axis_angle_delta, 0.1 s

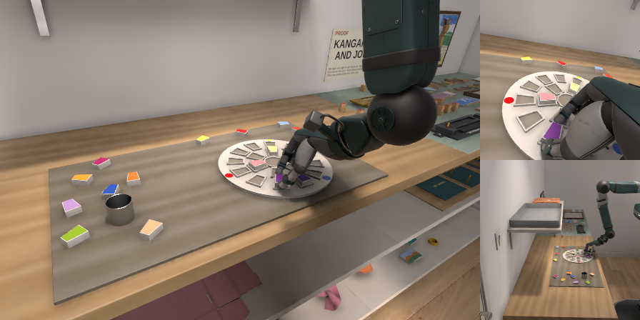R 486 39 34, 28 39 -88, 87 -50 6, 15, tips 15 25 124, 15 66 125, 7 43 66. Base. Camera 134 352 318, 74 -46 -48, -51 -86 4

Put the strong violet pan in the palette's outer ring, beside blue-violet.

position: 0.0 0.0 -0.1; rotation: 0.73 0.12 0.67 0.1; gripper: 1.4; thumb: 0.0 -0.1 0.0; index: 0.0 0.1 0.0; middle: 0.0 -0.1 0.0
base: 0.0 0.0 0.0
